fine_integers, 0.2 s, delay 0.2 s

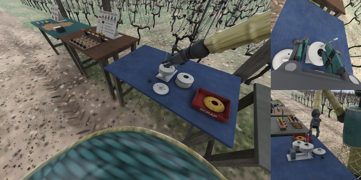R 740 45 199, 45 57 -69, 88 -42 23, 53. Base. Camera 122 30 557, 60 26 -76, 40 -92 0
74049,4539,19904,-22064,-15487,-11164,5275,0,0,0

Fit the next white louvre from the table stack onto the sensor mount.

75081,-2881,21831,-22745,-14855,-11248,5275,-4,1,4
